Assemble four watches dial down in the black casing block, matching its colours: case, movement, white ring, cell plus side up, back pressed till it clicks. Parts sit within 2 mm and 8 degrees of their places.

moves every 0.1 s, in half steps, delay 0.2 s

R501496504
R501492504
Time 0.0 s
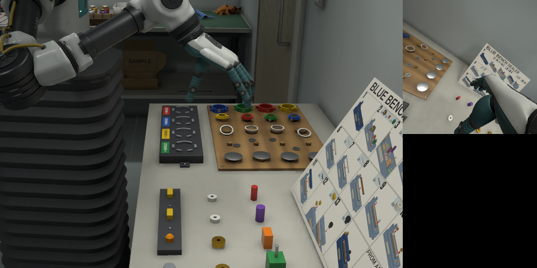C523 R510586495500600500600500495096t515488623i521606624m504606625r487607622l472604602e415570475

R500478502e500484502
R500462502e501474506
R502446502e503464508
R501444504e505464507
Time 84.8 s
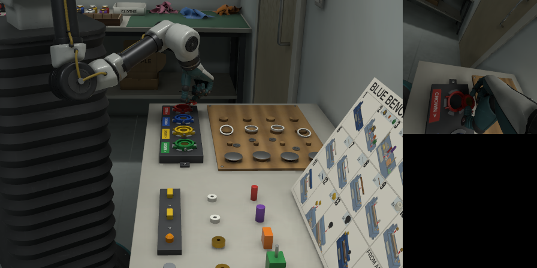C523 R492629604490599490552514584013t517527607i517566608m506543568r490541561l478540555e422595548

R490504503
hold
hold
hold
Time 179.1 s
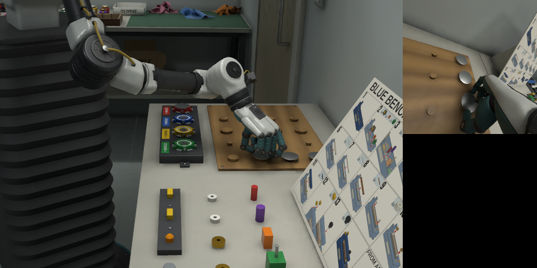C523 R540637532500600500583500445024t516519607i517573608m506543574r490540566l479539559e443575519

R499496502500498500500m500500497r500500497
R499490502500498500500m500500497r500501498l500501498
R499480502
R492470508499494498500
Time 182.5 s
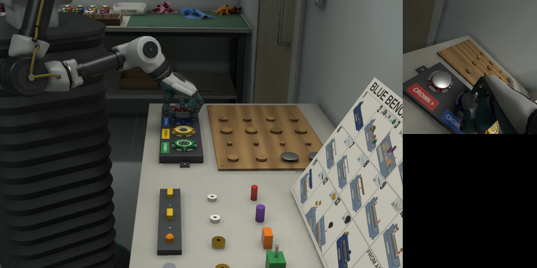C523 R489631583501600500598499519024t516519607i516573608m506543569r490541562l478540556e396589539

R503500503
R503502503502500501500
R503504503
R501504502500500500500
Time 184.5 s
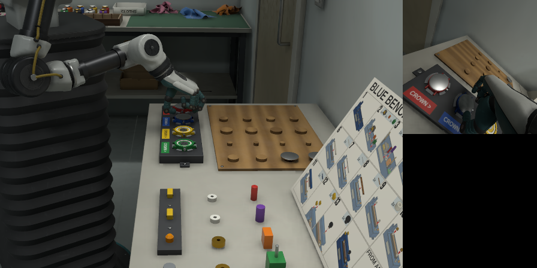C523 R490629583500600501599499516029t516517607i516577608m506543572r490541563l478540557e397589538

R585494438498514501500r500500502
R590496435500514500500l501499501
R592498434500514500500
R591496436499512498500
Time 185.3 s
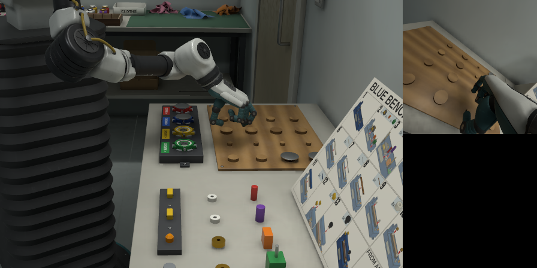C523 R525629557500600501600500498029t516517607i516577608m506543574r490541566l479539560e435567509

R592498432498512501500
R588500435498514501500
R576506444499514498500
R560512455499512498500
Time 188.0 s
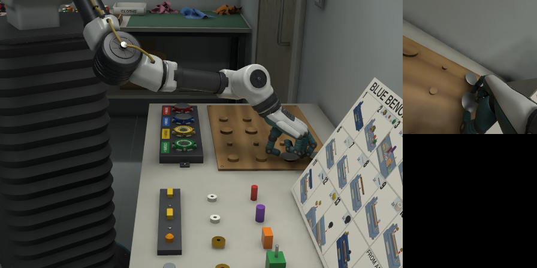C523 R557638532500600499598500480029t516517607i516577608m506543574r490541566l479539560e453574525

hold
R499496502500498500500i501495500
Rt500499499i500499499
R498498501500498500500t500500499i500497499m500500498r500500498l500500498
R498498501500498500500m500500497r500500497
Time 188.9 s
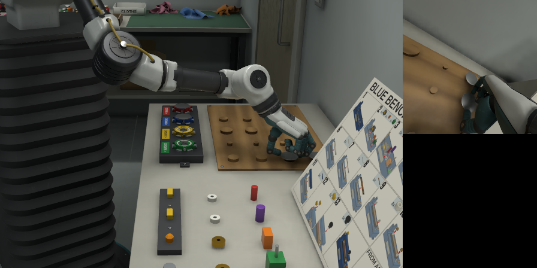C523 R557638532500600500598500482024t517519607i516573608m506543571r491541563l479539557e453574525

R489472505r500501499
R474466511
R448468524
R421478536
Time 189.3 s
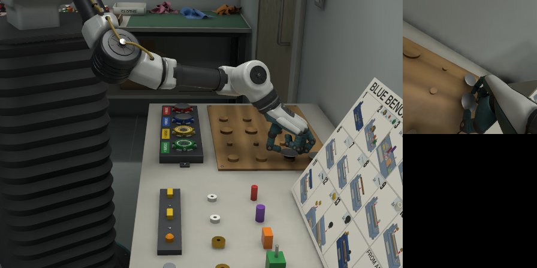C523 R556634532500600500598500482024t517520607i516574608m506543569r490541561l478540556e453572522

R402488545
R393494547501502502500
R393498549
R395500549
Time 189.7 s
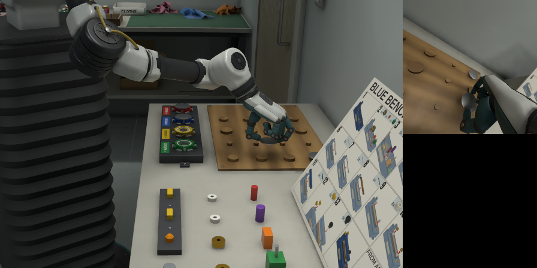C523 R541630539501600499598499482024t517520606i516574608m506543569r490541561l478540555e445563510

R395500549
R393498549
R393498549500502500500
R397500548
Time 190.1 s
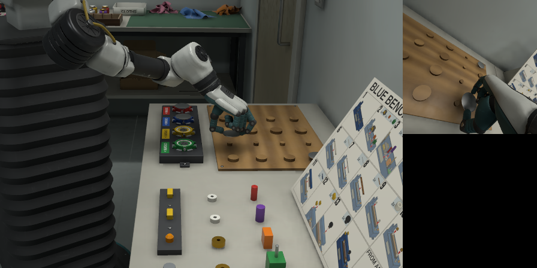C523 R519630549500600499598499482024t517520606i516574608m506543569r490541561l478540555e435559503

R410500543
R427500536501502502500
R453502525
R475506515
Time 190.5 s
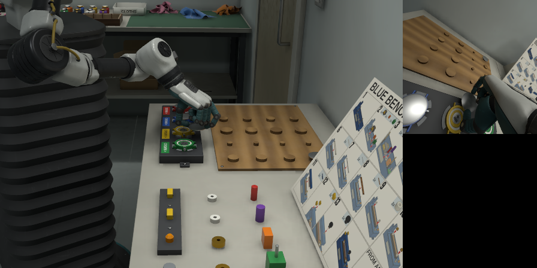C523 R497630558501600499598499480024t517520606i516574608m506543569r490541561l478540555e413570509

R492504508
R499500504
hold
hold
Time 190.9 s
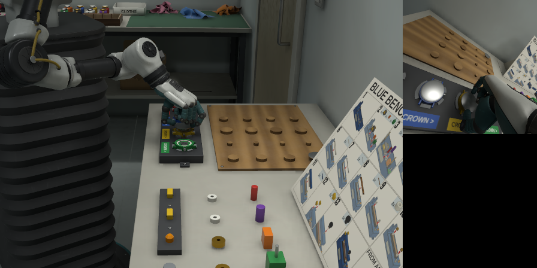C523 R490631561500600500598500479024t517520606i516574608m506543569r490541561l478540555e403576516

hold
hold
R501500504
hold
hold
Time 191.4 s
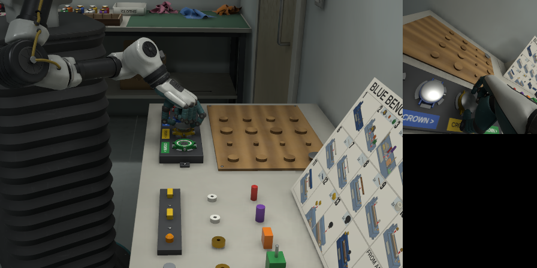C523 R490631561500600500598500480024t517520606i516574608m506543569r490541561l478540555e403576516

R501498504
hold
R501498504
R501500504499500498500
R501502504
R501504502
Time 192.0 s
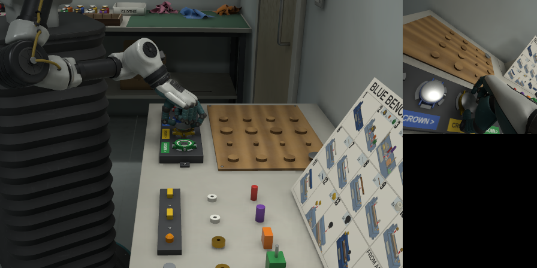C523 R490631561500600500598500480024t517520606i516574608m506543569r490541561l478540555e403576516

R501504502
hold
R501500504
hold
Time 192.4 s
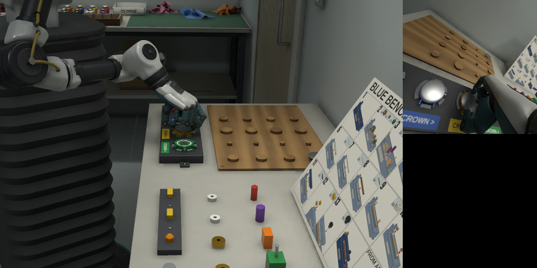C523 R490632561501600500598499480024t517520606i516574608m506543569r490541561l478540555e402577517

hold
hold
Rt499501500i500498499
R501498504500498500500t500499500i500499500
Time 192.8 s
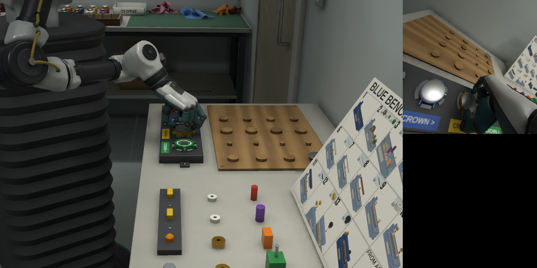C523 R490633561501600500598499480024t517520606i516574608m506543569r490541561l478540555e402577517

Rt499498500i500502500
R501496502500498500500t500497500i500503500
R499490502t500499500i499504500m500500501r500500501
R501482504t500499500m500500503r500500502l500500502
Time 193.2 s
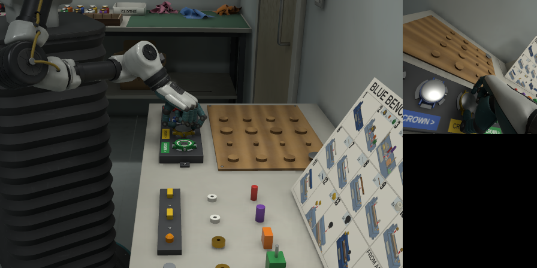C523 R490633561501600500598499481026t516518607i516574608m506543569r490541561l478540555e402577517

R511480501i500501500m500500504
R524482496m500500504r500500502
R550488487r500500502l500500502
R575494478m500500502r500500502
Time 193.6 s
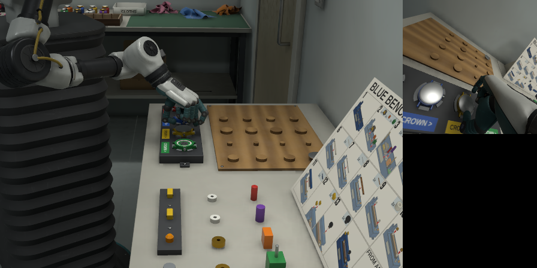C523 R491630561501600500598499481029t516517607i516577608m506543572r490541563l478540557e405575514

R590496472
R596496470r500499501l501499501
R600496471r500499501
R598496472
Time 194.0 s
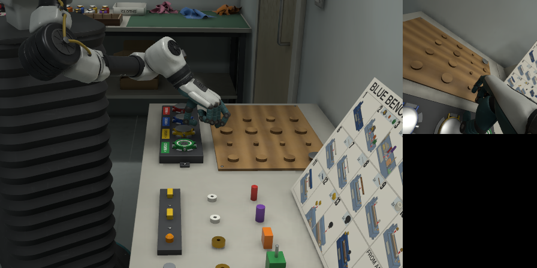C523 R508629555501600500598499481029t516517607i516577608m506543574r490541565l478540559e423566506

R598496470
R598496470
R599496469
R599498469
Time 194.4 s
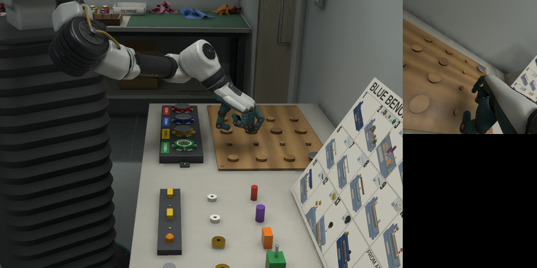C523 R529629548501600500598499481029t516517607i516577608m506543574r490540566l479539560e438563507

R599498469499502498500
R598498470
R596500470
R596500470
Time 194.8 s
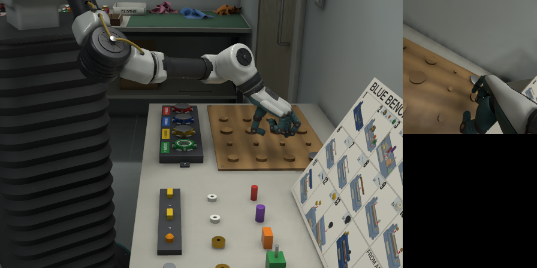C523 R550628541501600501598499480029t516517607i516577608m506543574r490540566l479539560e448570517

R583506476498500501500
R568512482
R543518489
R521520494
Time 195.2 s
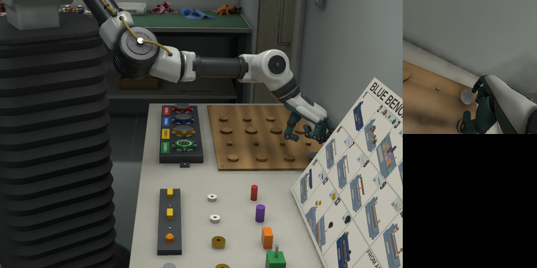C523 R570630535500600501598500480029t516517607i516577608m506543574r490540566l479539560e463573533

R506514498
hold
hold
hold
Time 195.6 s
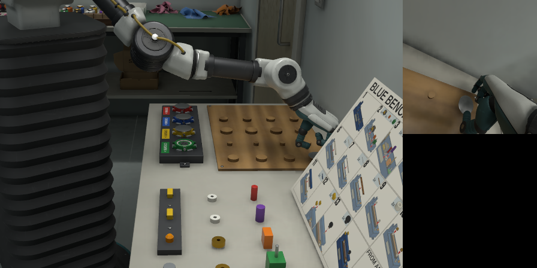C523 R575633533500600500598500480029t516517607i516577608m506543574r490540566l479539560e471571543

hold
hold
R494494500
hold
hold
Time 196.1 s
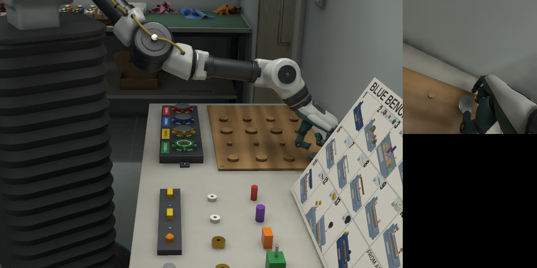C523 R575633533500600500598499480029t516517607i516577608m506543574r490540566l479539560e471571543

hold
R496502501
R496510501
R496514501
R498512501
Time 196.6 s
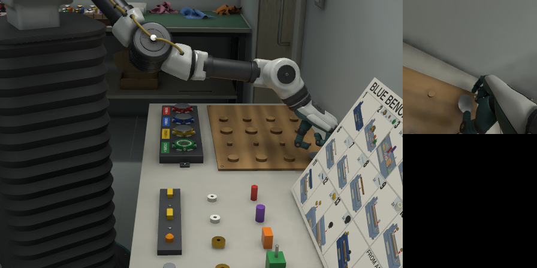C523 R574634533500600500598499480029t516517607i516577608m506543574r490540566l479539560e470572543

R496510501
R497504503
hold
hold
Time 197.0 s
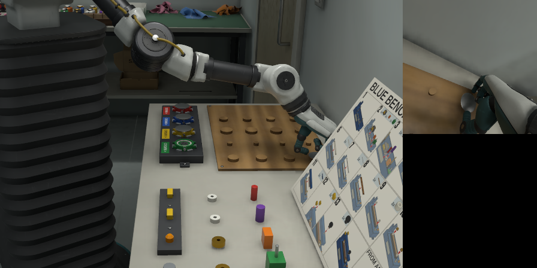C523 R575637533500600500598499480029t516517607i516577608m506543574r490540566l479539560e471572545

R496496501
hold
Rt501505500i501495500
R496496501500502500500
Ri500495500
R497496503500502500500t500499499i500499499
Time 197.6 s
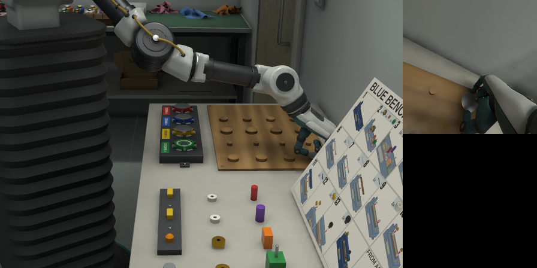C523 R574638533500600500598500480025t516519607i517575608m506543574r490540566l479539560e471572545

R497496503500502500500t499501499i500497498m500500498r500500499l500500499
R498496501500502500500i500497499m500500497r500500497l500500498
R498496501500502500500t500502500m500500497l501500497
R496496501500504500500m500500497r500500497
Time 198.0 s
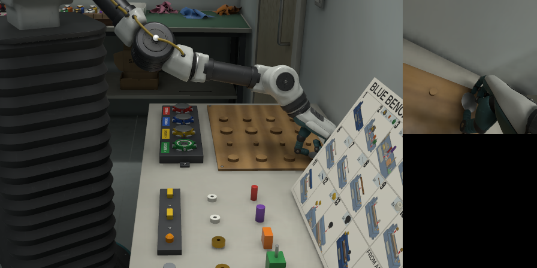C523 R574638533500600500598500478025t516519606i517573607m506543573r490540565l479539559e471572545

R496494501m500500497r500501498l500501498
R496488501r500501498
R494480502
R486470502500504500500
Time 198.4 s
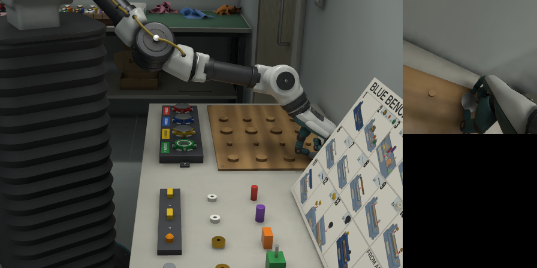C523 R575638533500600500597500476024t517519607i516574608m506543569r490541562l479540556e472572546

R471464501500508500500
R445468504500512500500
R423478506500516500500
R403486507500520500500
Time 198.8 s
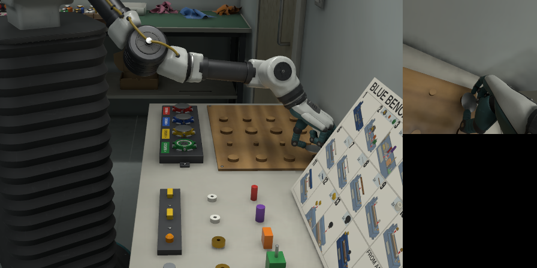C523 R571632533500600500596500473024t517519607i516573608m506543569r490541561l478540556e467573540

R391492510500522500500
R385496512500522500500
R387498512501520502500
R387498512501520502500
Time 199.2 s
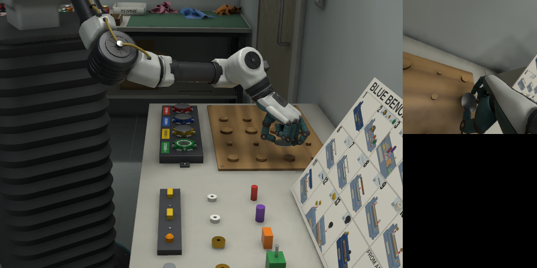C523 R550630535501600499591499459024t517519607i516573608m506543569r490541561l478540556e451573523

R387498511502522501500
R387498510502522501500
R387500510501522502500
R389500511499522502500
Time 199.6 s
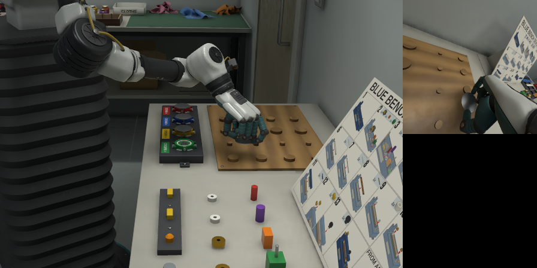C523 R526630537501600500583499445024t517519607i516573608m506543569r490541561l478540556e439564508

R391498510500522500500
R399500510500522500500
R418502510501522502500
R444504509501516502500
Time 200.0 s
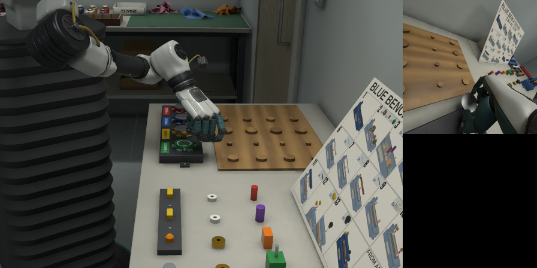C523 R502630539502600500574499432024t517519607i516573608m506543569r490541561l478540556e429559501

R467504507499512502500
R485504504
hold
hold
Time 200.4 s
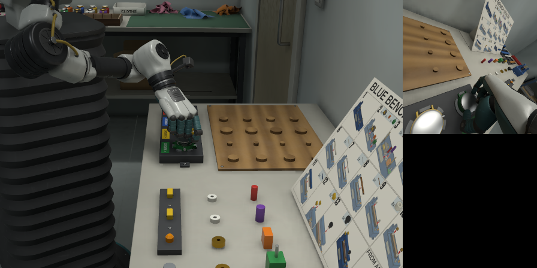C523 R491631540501600500565499424024t517519607i516573608m506543569r490541561l478540556e417565505

hold
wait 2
R501498504
R505498505
hold
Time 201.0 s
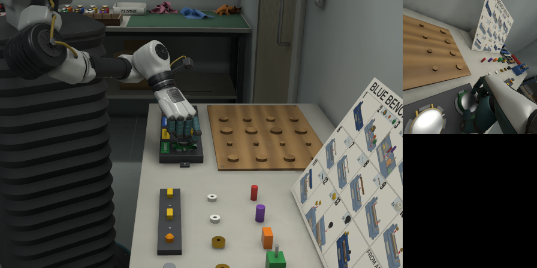C523 R491631539500600500565500424024t517519607i516573608m506543569r490541561l478540556e416566505

hold
hold
R501502504501500498500
R501504502
R501504502501500498500
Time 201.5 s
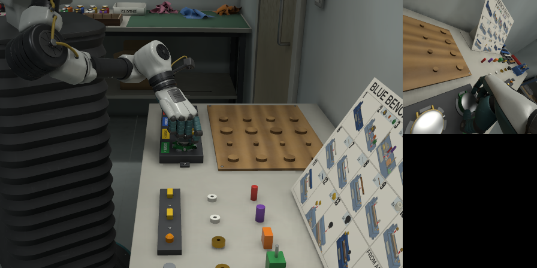C523 R491631540500600500565500424024t517519607i516573608m506543569r490541561l478540556e416566505

R501502502
R501502502
R501502504
Rt499502499l501500499
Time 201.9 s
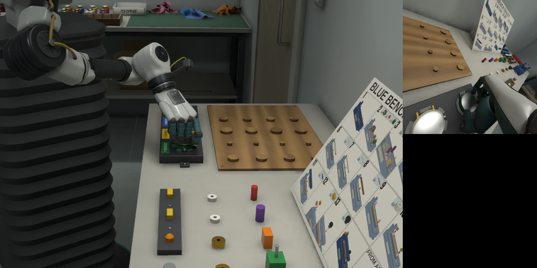C523 R491632539502600501565499424024t517519607i516573608m506543569r490541561l478540556e415566505

hold
hold
Rt500501500i500499500
R501498502500502500500t501500500i500499500l500500501
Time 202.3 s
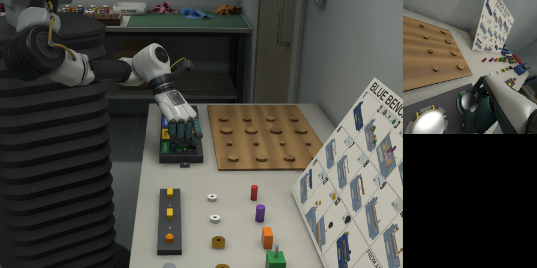C523 R491633540502600501565499424024t516520607i516574608m506543569r490541561l479540555e415567506

Rt500498500i500502500
R499498502500502500500
R499490504
R499480504500502500500i500502500m500500502r500500502l500500501
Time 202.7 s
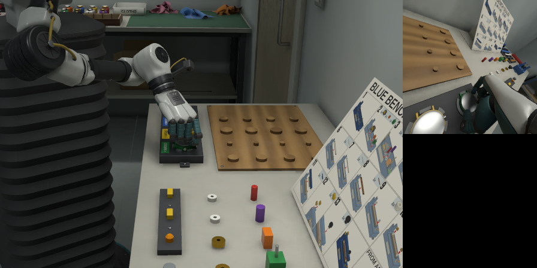C523 R491633539502600501565499424025t517519607i516574608m506543569r490541561l479540555e415567506

R499472504498506501500m500500504r500499503l500500502
R497468503499512502500m500500504l500499503
R497470505499516502500m500500503r500499503
R497474505499516502500m500500502
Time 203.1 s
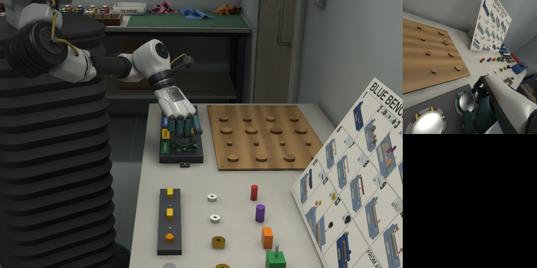C523 R491630539502600501563499422027t516518607i516576608m506543571r490541562l478540557e417564504

R497484505r500500502l501500501
hold
hold
R501498504
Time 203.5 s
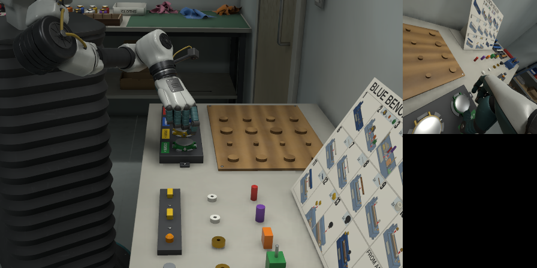C523 R490625540501600500555500416028t516518607i516577608m506543574r490540565l479539559e422562502

hold
Rt514507503i500507502m500500506r500500501
Rt539525501i501529507m498510531r499500517l500498505
Rt551545490i505553499m497553551r496527548l496506528
Rt539560475i509555488m498597530r491578546l487539544
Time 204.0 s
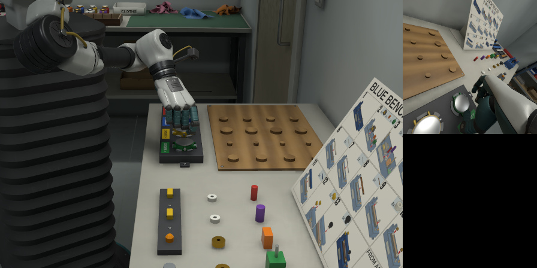C523 R490625539501600500555500417027t519519607i516578608m506543575r490540566l479539559e422561502

Rt509562467i508536483m500598496r493598517l477575525
Rt492545472i506514489m502561476r496575488l482573500
Rt485524485i503504496m501513491r500533482l495543487
Rt491504499i498491509m500493506r500510491l500510494
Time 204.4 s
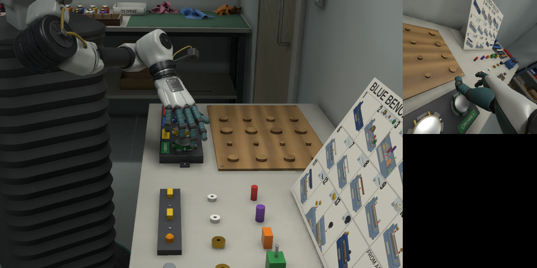C523 R490625539501600500555500417041t574579588i524639602m503631620r483608620l463572605e422561502

Rt494487510i491462526m499454520r501481512l501494504
Rt489472515i490430529m500412500r504433515l507462513
Rt477460510i495420515m502411467r507405483l516430492
Rt468457497i499445503m503443453r506425450l516435468
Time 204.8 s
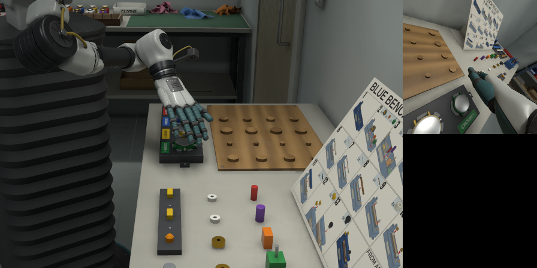C523 R490625539501600500555500417019t558599578i522631610m504634617r483637605l459614593e422561502

Ri501477497l507461460
Rt484481494i500496499l504491472
Rt492493498i500496499m500499494l504500489
Rt497498498i500496499m500500495r500500498
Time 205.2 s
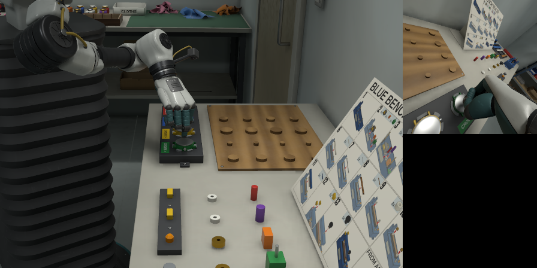C523 R490625539501600500555500417000t530552584i517552626m506545581r490541573l474539571e422562502

R501502504t499499499i500497499l501500498
R501508504t499499499
R501510504
R499508504
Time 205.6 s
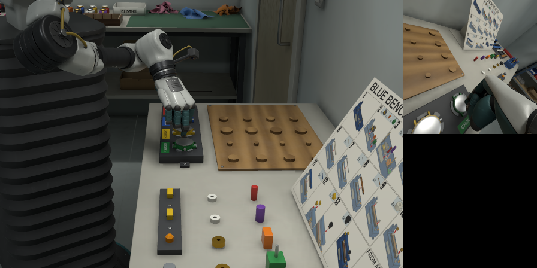C523 R490625539501600500555500417000t522545581i517549625m506544575r490540566l478539560e422562503

R501508504
R501510504
R501512504
R499512504
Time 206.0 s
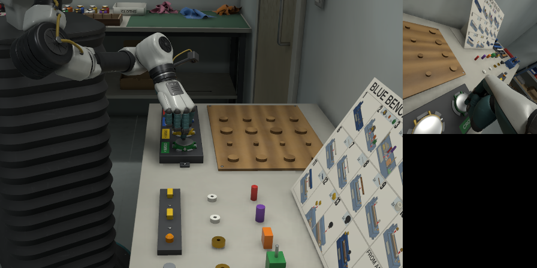C523 R490627539501600500555500417000t521544580i517548625m506544574r490540566l478539559e419566505

R499516504501500502500
R501522504
R501526502
R499528504
